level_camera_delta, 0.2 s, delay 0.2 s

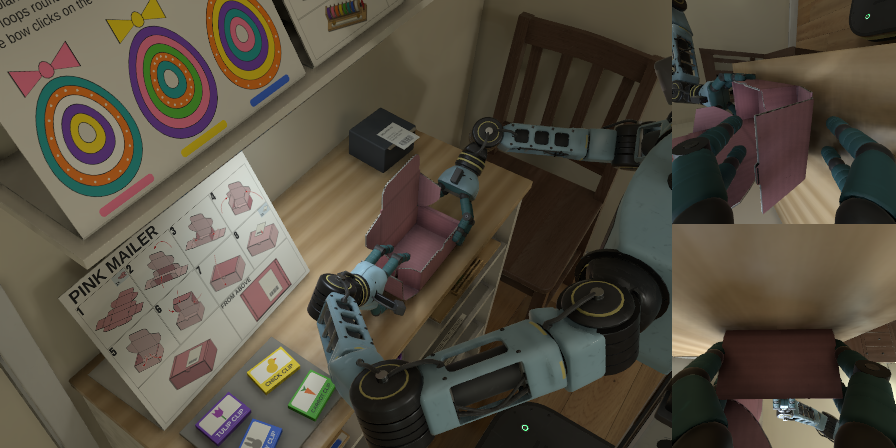R 207 1032 956, -48 58 -66, 81 0 -59, 101, tips 18 -64 130, 19 53 133, -19 53 133, -19 -66 129. L 93 1008 801, 48 57 67, -33 82 -47, 87, tips 19 52 131, 19 -51 131, -19 -51 131, -19 51 131. Base. Camera 1066, 0 73 68, 100 1 0

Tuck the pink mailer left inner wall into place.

R500503499500500501485t500533504i501448494m502452495r501532506 L511477518507501495507t500504500i500497500m500495500r500504500 B500500500
